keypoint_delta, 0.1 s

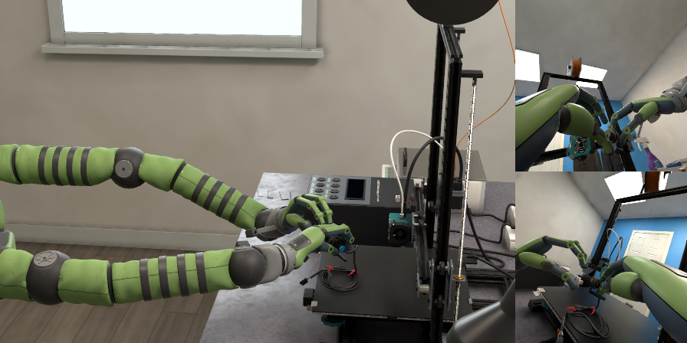R 138 828 1594, 49 69 53, 64 -70 31, 9, tips 20 67 140, 23 93 144, 6 90 145. L 130 795 1668, 50 14 -85, -15 99 8, 35, tips 15 -15 147, 23 -65 144, 6 -66 144. Camera 1732, -1 36 93, 100 1 0

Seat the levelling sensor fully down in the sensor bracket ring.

R500500500506493503494506497t503521490i499484499m501489498 L508503486501494499499503501t500500500i500500501m500500500
